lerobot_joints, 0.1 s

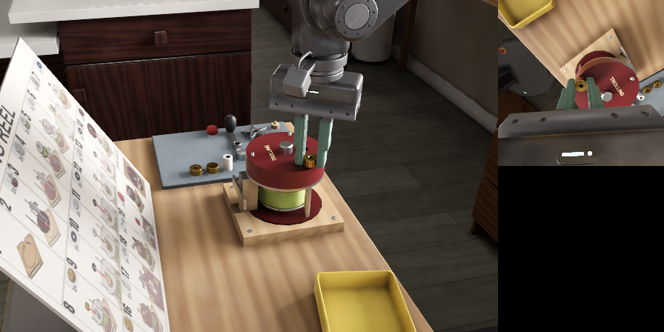R joints -25 40 88 0 51 -59, 531 153 123, 0 0 -100, 100 -9 0, 18. Torso joints 471. Camera 480 811 515, 17 -83 -53, -98 -21 1
{"j1.pos": -25.5, "j2.pos": 40.3, "j3.pos": 88.4, "j4.pos": 0.1, "j5.pos": 51.2, "j6.pos": -59.2, "grip.pos": 17, "t1.pos": 470.5}

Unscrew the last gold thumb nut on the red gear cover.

{"j1.pos": -25.4, "j2.pos": 40.3, "j3.pos": 88.3, "j4.pos": 0.0, "j5.pos": 51.4, "j6.pos": -89.7, "grip.pos": 0, "t1.pos": 470.6}
